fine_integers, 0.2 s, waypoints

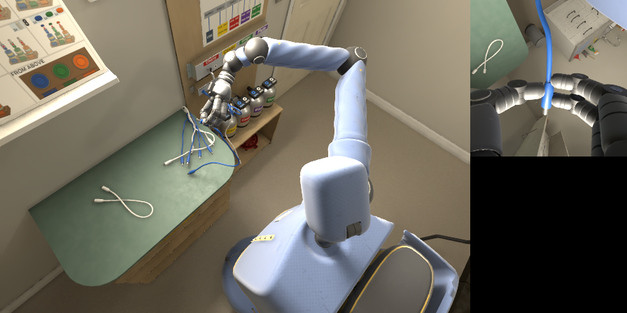R 580 -77 1228, -33 83 -45, -76 5 65, 7, tips 0 -16 158, 15 12 160, -15 14 160. Base. Camera 152 232 1950, 32 -36 -88, -69 -72 5
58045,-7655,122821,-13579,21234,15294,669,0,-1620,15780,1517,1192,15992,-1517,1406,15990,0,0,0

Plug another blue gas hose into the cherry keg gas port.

58980,-8752,127074,-10543,22323,18274,0,0,-86,14803,1517,-175,15229,-1517,-61,15233,12,0,0
